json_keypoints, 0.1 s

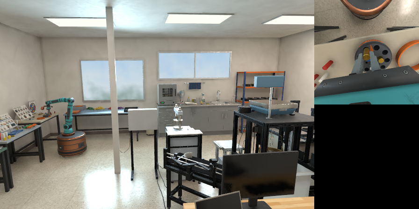R 433 -192 94, 0 0 -100, 19 98 0, 19. Base. Camera -508 4426 897, -33 -93 -16, -94 33 -1
{"arm": {"points": [433.2, -191.6, 214.1, 429.6, -211.1, 94.1, 437.2, -172.5, 94.0]}, "base": [0.0, 0.0, 0.000]}

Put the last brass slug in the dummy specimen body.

{"arm": {"points": [433.1, -191.7, 199.1, 430.0, -208.2, 79.1, 436.5, -175.5, 79.1]}}
